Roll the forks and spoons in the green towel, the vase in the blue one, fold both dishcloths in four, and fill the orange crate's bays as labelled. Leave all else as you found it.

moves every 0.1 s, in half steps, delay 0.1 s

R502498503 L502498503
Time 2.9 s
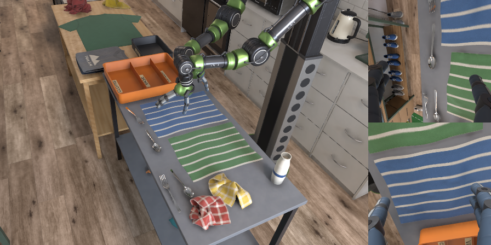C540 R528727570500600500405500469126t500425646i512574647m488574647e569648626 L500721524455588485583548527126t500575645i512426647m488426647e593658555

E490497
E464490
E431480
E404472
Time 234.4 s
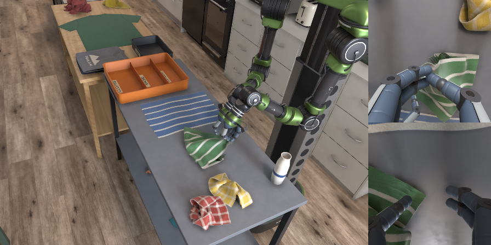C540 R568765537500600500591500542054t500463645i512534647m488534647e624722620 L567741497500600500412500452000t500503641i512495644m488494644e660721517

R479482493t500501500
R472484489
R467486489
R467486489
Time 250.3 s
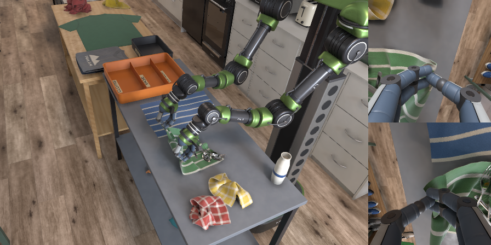C540 R490741516483598492589518542000t500500641i512503644m488503644e581704583 L512741464483598492415482451000t500503641i512495644m488494644e618705502

R480528491 L475528488497500507500
R480530491497500505500 L475528488497500507500
R480528491497500507500 L476528489497500507500
R480528491497500507500 L479528488497500505500
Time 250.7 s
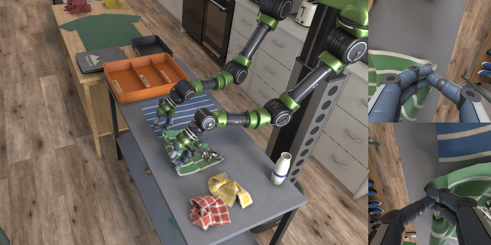C540 R486746514480598491588522541000t500500641i512503644m488503644e580703582 L507747462480598491416478451000t500503641i512495644m488494644e616703501

R482528492497500505500 L481528489497500505500
R485528493498500504500 L482526492497500505500
R489528495498500504500 L484528492
R491526496 L487528494
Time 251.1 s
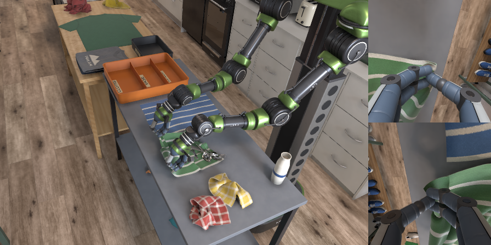C540 R483752512477597490588525541000t500500641i512503644m488503644e578701581 L503752460477597489416475452000t500503641i512495644m488494644e614701500

R491524496 L490528493499500502500
R491524496 L492526494
R492526498499500502500 L492528494499500502500
R492526498 L491528496
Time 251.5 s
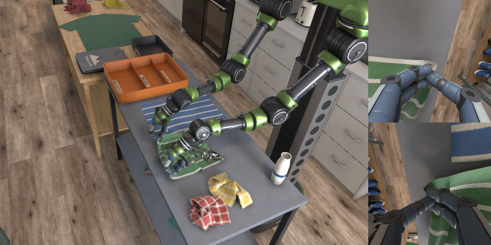C540 R481757511476597489587526541000t500500641i512503644m488503644e577700580 L501757458476597489416474452000t500503641i512495644m488494644e611699500

R493526497 L491526496499500502500
R491524496497500501500 L491526496499500502500
R493524497 L494526495
R496516498499500502500 L495516497
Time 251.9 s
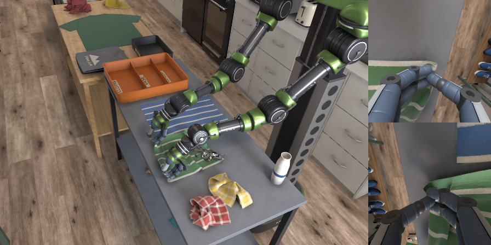C540 R479762510476596489587527541000t500500641i512503644m488503644e575697578 L499763457476596489417473452000t500503641i512495644m488494644e609697498

L500506500
hold
hold
hold
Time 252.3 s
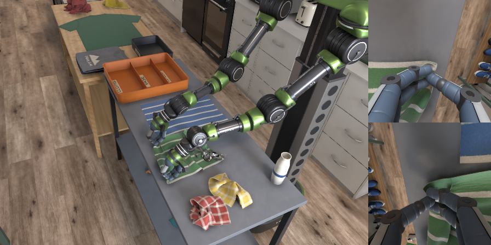C540 R478763510475596489587528541000t500500641i512503644m488503644e574696577 L498764457475596489417473452000t500503641i512495644m488494644e607695498

hold
L502498501
Rt500509495i500491495m500490495 Lt500484490i500514493m500516492
Rt500497500i500502499m500502499 Lt500498498i500502498m500503497
Rt500482504i500514502m500515502 Lt500514503i500487502m500489501
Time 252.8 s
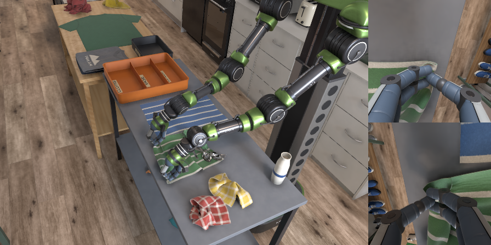C540 R478763510475596489587528541000t500500641i512504644m488503644e574696577 L498765457475596489417473452000t500503641i512495644m488494644e607695498

Rt500478505i500518503m500519503 Lt500520505i500482503m500484502
Rt500481504m500516502 Lt500521505i500483503m500483503
Ri500509501 Lt500511503i500491502m500490502
Lt500504501m500496501
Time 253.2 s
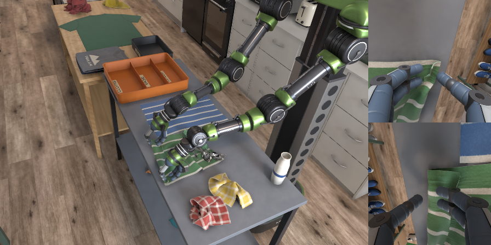C540 R478763510475596488587528541025t500479645i512520647m488520647e574696577 L498764457475596489417473452027t500523645i512479646m488479646e607695498

Li500499500
Lt500499500
Lm500501500
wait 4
R503496503 L504496502
hold
hold
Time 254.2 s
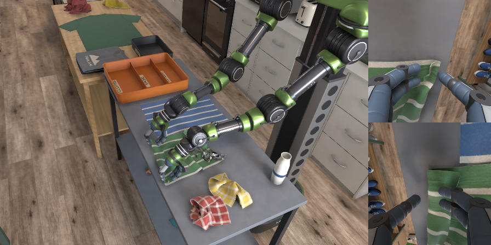C540 R478763510475596488587528541029t500477645i512522647m488522646e574696577 L498764457475596489417473452029t500523646i512477647m488478647e607695498

L504496502
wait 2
R505490503t500497500i500503500m500503500 L505488503t500503500i500497500m500497500
R507480503501500498500 L507480503501500498500
R508474506 L509472504i500498500
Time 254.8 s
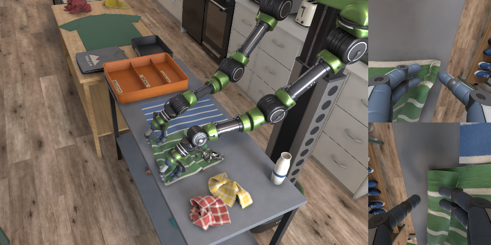C540 R479763510475596488587528541030t500476645i512523647m488523646e574697578 L498764457475596489417473452030t500524646i512477647m488477647e608696498

R508472506502500496500 L508470506501500498500
R508474506 L509470504501500498500
R508474506 L509472504502500496500
R509474509502500496500 L513472506
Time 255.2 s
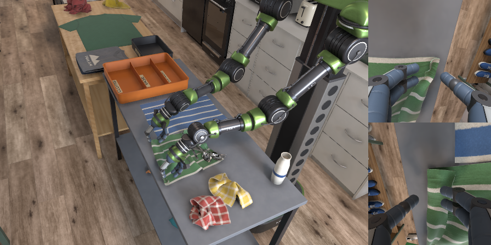C540 R480759511477597489588526541035t500474645i512525647m488525646e575698579 L499759458476597489416474452034t500526646i512475647m488475647e609697499

R513474515 L518472508502500496500
R520470523503502495500 L530470512503500495500
R530470530503502495500 L541470517503500493500
R536470537503504493500 L551470519503500493500
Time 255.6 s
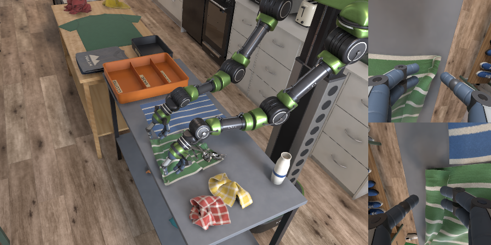C540 R482754513479597490588523541035t500474645i512525647m488525646e577700580 L502755459479597490416477451034t500526646i512475647m488475647e612700499

R541470541502504490500 L558470522503498493500
R542470544502504490500 L560470523504498491500
R541472545504504491500 L562470522504500491500
R541472545504504491500 L561470521504500491500
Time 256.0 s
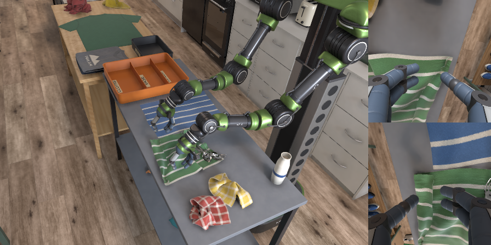C540 R488749520483598492590518539035t500474645i512525647m488525646e582705585 L512749462483598492415481450034t500526646i512475647m488475647e619705502

R541472545504504491500 L561470521504500491500
R541470545504504491500 L562470524504498491500
R542470544504502491500 L562472524504498491500
R543472544504502491500 L562474524504498491500
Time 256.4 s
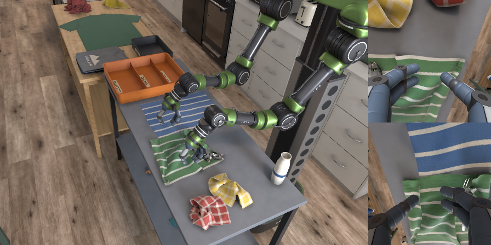C540 R496744528488599495592513537035t500474645i512525647m488525646e586709589 L523744466488599495414487450034t500526646i512475647m488475647e625709504

R544476543504502491500 L563476525504500491500
R547482542504502491500 L563482525504500491500
R550488539503502493500 L564488528504500491500
R555494539503502493500 L568494529504500491500
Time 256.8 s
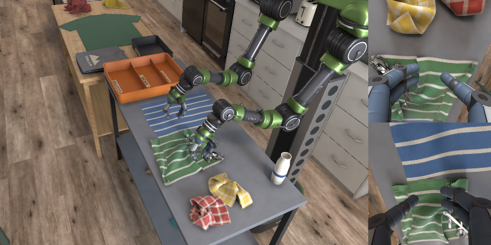C540 R503740535493600497593507536035t500474645i512525647m488525646e590712593 L534740470493600497414493449034t500526646i512475647m488475647e631713506

R556496537503500493500 L569496532503500493500
R556498537503500493500 L569498532503500493500
R552498535503500493500 L565498530503500493500
R537500526 L545498521
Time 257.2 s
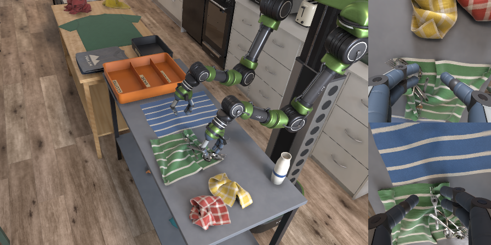C540 R513739542498600499593503536035t500474645i512525647m488525646e596715597 L546740476498600499414498449034t500526646i512475647m488475647e639716509

hold
R505500503501500498500
hold
hold
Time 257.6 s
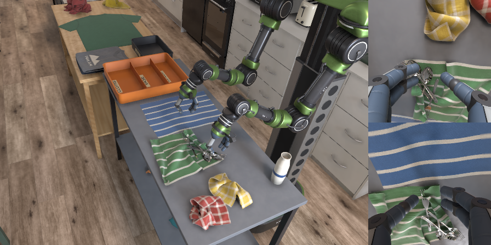C540 R518739545500600500593500536035t500474645i512525647m488525646e598716599 L551739478500600500414500449034t500526646i512475647m488475647e643718510

hold
hold
R503518488
R503540475
